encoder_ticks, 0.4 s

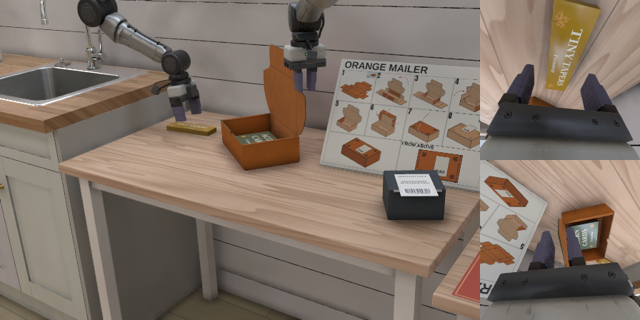R joints 0 71 -55 131 37 -68 -10, 207 -331 1014, -2 0 -100, -95 31 2, 22. L joints -20 38 -51 106 7 -55 -7, 120 184 840, 8 -15 -99, 90 45 0, 76. Torso joints 618. Base. Camera -692 -1498 1395, 48 80 -36, 85 -53 -6
2048,2861,1421,3540,2467,1271,1934,22,1817,2478,1472,3258,2133,1424,1967,76,618,0,0,2048

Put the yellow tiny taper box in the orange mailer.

2060,2860,1420,3536,2478,1268,1902,22,1821,2473,1470,3246,2133,1431,1965,76,618,0,0,2048
